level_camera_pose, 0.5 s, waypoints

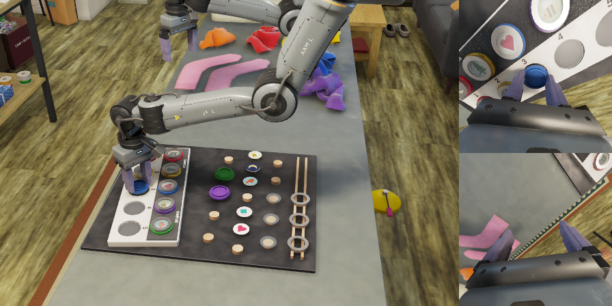R -157 622 1484, 0 100 0, -69 0 -73, 94. L -245 813 1078, 0 100 0, -71 0 -70, 43. Base. Camera 859, 0 56 83, 100 1 0
R461655621500600500431500427094 L439703520500600500429500430043 B500500500

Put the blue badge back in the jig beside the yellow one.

L439705520500600500429500430038
